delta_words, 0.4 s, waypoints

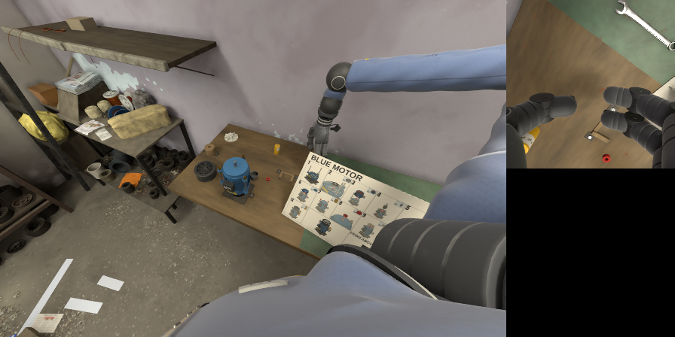R 290 597 613, -1 100 1, 9 1 -100, 28, tips 0 -27 159, 15 24 160, -15 23 160. Base. Head -20 49. Camera 712, 0 76 65, 100 0 0

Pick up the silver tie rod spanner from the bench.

R right 69 down 16 near 45 ccw 31 tipright 1 close 3t500503500i500500500m500500500 B500500500 E500500
